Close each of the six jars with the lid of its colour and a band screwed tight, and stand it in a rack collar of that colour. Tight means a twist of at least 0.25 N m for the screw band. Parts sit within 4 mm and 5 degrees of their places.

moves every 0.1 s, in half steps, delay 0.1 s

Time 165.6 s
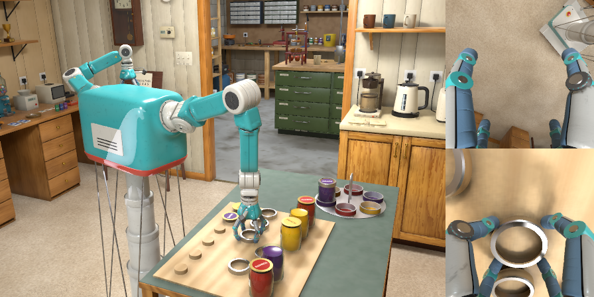C519 R519695582499600499456500590072t500458623i543500623m500543623r457500623e514569577 L374609805500600500578500437126t500573623i573500623m500427623r427500623e312586783

Rt500499500i499500500m500500501r500500501
Rt500510498i485500497m500484497r515500497
Rt500522494i469500490m500468490r531500490
Rt500530489i459500482m500458481r542500481e508500509
Rr540500482
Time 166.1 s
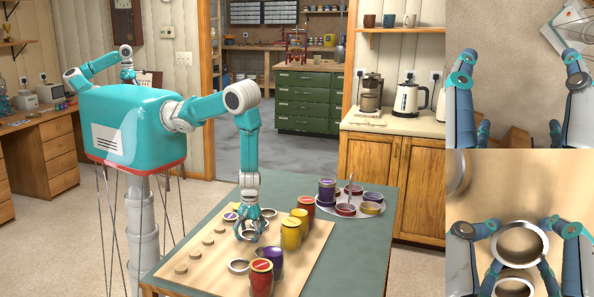C519 R519695582499600499456500590065t500461623i539500622m500540623r461500623e514569577 L374609805500600500578500437126t500573623i573500623m500427623r427500623e312586783

R498498499m500460482e510500510
Ri461500483e510500510
Rt500528490
R500492500
R500474500e499478513
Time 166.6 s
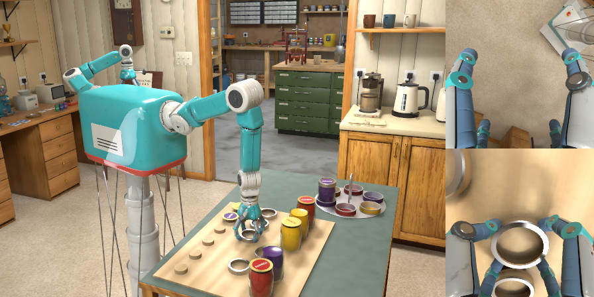C519 R519694582499600499456500590064t500462622i539500622m500539623r461500623e516569580 L374609805500600500578500437126t500573623i573500623m500427623r427500623e312587783

R500452496500496500500
R502426492500484500500
R510408490501468498500
R519406483500450500500
R528414475500440500500
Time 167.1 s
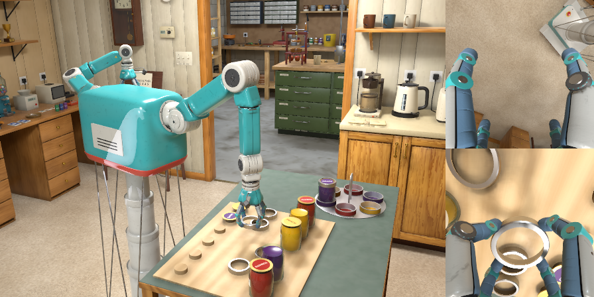C519 R520678580500600499442501581064t500462622i539500622m500539623r461500622e514555588 L374609805500600500578500437126t500573623i573500623m500427623r427500623e312587783

R540424463500438500500
R551436451500438500500
R558454443500438500500
R564472440500438500500
R570486434500438500500
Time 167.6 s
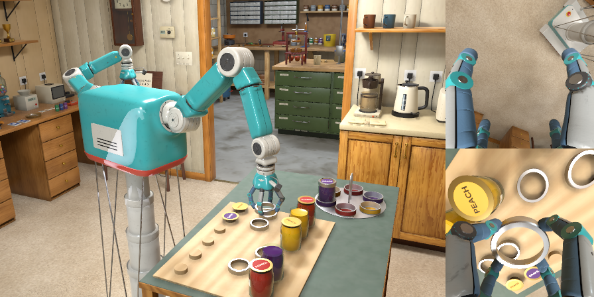C519 R533661568500600499407500535064t500462622i539500622m500539623r461500622e510545598 L374609805500600500578500437126t500573623i573500623m500427623r427500623e312586783

R575492430500438500500
R574494432500438500500
R565496438500442500500
R550496453499450497500
R534496469499462497500
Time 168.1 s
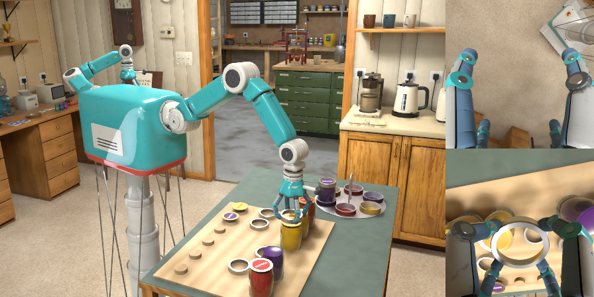C519 R553660550499600500403499476064t500462622i539500622m500539623r461500622e515558587 L374609805500600500578500437126t500573623i573500623m500427623r427500623e312587783

R516496484498480499500
R505496496
hold
hold
B500500501
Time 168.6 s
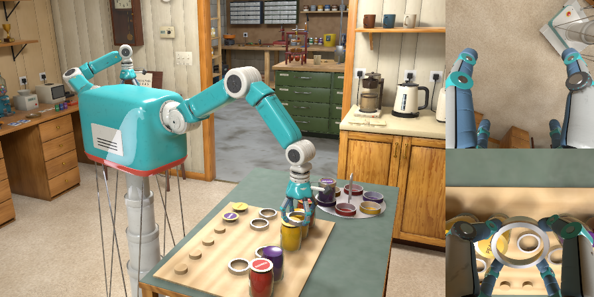C519 R555660548499600499406499467064t500462622i539500622m500539623r461500622e515559586 L374609805500600500578500437126t500573623i573500623m500427623r427500623e312587783

B500500510
B500500525
R502498501500498500500 B500500542
R501498503 L496498500 B500501556
R501496503 B500502565
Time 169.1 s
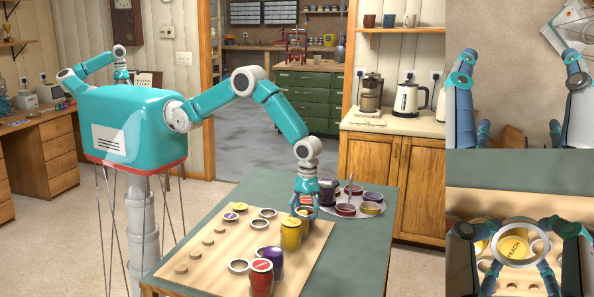C519 R565660560500600499409499459064t500462622i539500622m500539623r461500622e520559592 L363609801500600500582500443126t500573623i573500623m500427623r427500623e305587777

R501496503 B500503571
B500504570
B500505565
B500506555
R499498497 B499507541
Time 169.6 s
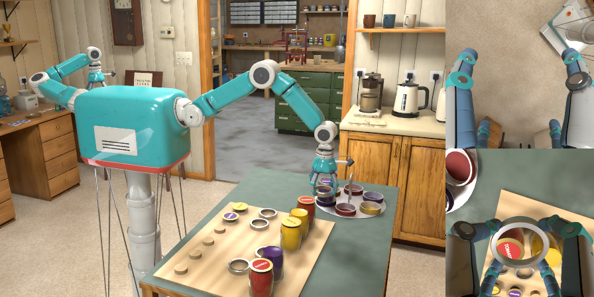C519 R587660601500600499421499439064t500462622i539500622m500539623r461500622e536559621 L334609788500600500593500464126t500573623i573500623m500427623r427500623e284586750

B499508524
L501496498 B503509511
R499498497 L502496501 B514510503
R500496500 B529509495
B543507481
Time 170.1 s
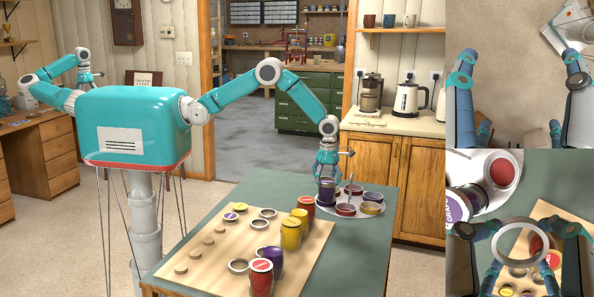C519 R594660621500600499427500431064t500462622i539500622m500539623r461500622e542559638 L324609783500600501596500473126t500573623i573500623m500427623r427500623e277586739

B550505477
R502500501 L504498505 B550505477
B545504477
R497496494 B534504477
R499496495502502501500 B518503478
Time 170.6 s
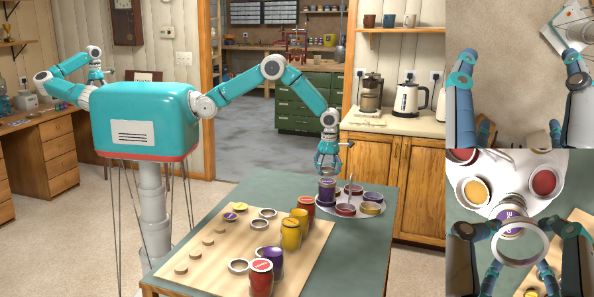C519 R600660646500600498427499432064t500462622i539500622m500539623r461500622e549559665 L332610811500600500596500473126t500573623i573500623m500427623r427500623e284587765

B506503475
B502502474
B501501466
B501501452
L505498503 B500502440
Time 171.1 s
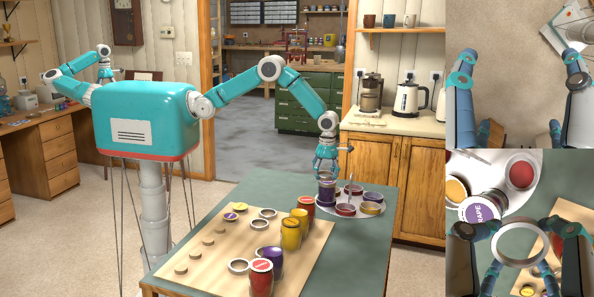C519 R594660629499600499420499440064t500462622i539500622m500539623r461500622e546559655 L344609819500600500593500464126t500573623i573500623m500427623r427500623e290587777

R497496494 B500501431
B500498430
B500497429
L503498502 B500497428
B501496434
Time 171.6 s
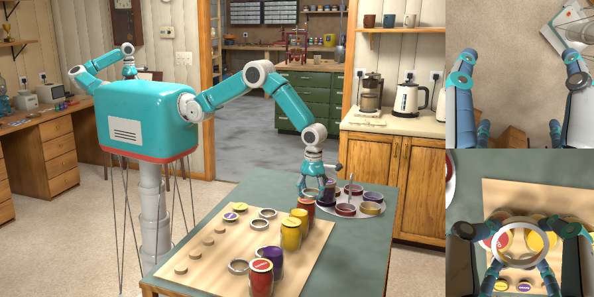C519 R571660588499600499408499461064t500462622i539500622m500539623r461500622e531560627 L374609833500600500582500442126t500573623i573500623m500427623r427500623e310587805

B502494446
R503498502 B501493460
B500493474
R499496502
R499496502 L494498499
